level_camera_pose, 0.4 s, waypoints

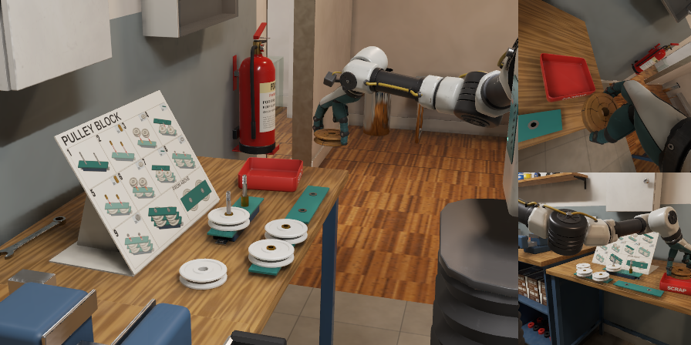R 183 502 1745, -1 100 0, -56 -1 83, 83, tips 15 0 125, 24 97 125, 6 98 125, -10 43 56, -22 42 51. Base. Camera 1485, 0 33 95, 100 0 0
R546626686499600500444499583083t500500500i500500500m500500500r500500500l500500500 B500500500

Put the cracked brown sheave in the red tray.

R544628689500600499444501583068t501520501i499489501m500490500l501500500 B536449579
